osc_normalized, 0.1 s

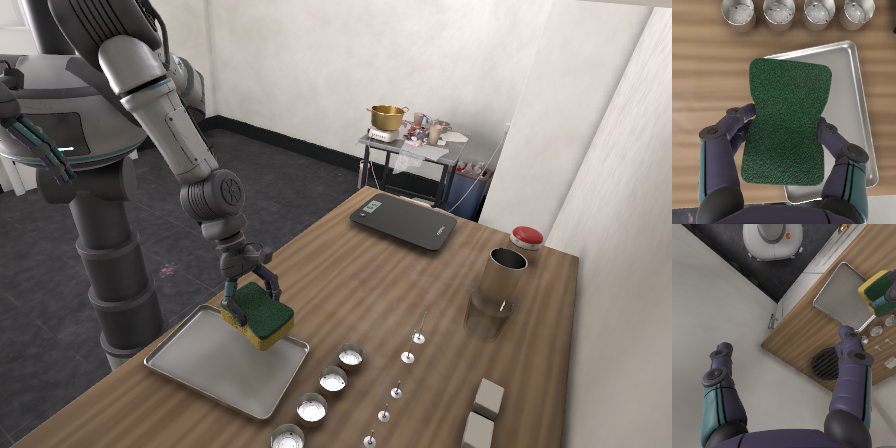R 322 55 278, 0 0 -100, 0 100 0, 83, tips 0 -50 96, 8 49 97, -8 49 97. L 337 296 68, 35 29 -89, 62 -78 -1, 45, tips 0 29 97, 8 -27 97, -8 -27 97. Camera 737 287 467, -81 23 -53, 23 97 8

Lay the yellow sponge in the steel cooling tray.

[0.000, 0.000, 0.000, 0.000, 0.000, 0.000, -1.00, 0.000, 0.000, 0.000, 0.000, 0.000, 0.000, 0.000, 0.000, 0.000, 0.028, -0.057, -0.058, -0.006, 0.007, 0.020, 0.28, 0.000, 0.000, 0.000, 0.000, 0.000, 0.000, 0.000, 0.000, 0.000]
